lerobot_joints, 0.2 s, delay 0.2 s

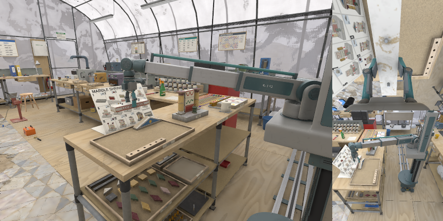R joints -31 98 219 219 -1 -98 -59, 815 455 1049, 0 -1 -100, -100 0 0, 48. Torso joints 661. Base. Camera -16 1086 1294, 64 -72 -27, -75 -66 0
{"j1.pos": -30.9, "j2.pos": 98.1, "j3.pos": 219.1, "j4.pos": 219.1, "j5.pos": -0.5, "j6.pos": -98.1, "j7.pos": -58.9, "grip.pos": 50, "t1.pos": 660.6, "forward.pos": 0.0, "left.pos": 0.0, "turn_left.pos": 0.0}

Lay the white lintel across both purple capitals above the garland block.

{"j1.pos": -24.4, "j2.pos": 101.0, "j3.pos": 189.8, "j4.pos": 189.8, "j5.pos": -1.3, "j6.pos": -101.4, "j7.pos": -64.4, "grip.pos": 39, "t1.pos": 660.9, "forward.pos": 0.0, "left.pos": 0.0, "turn_left.pos": 0.0}
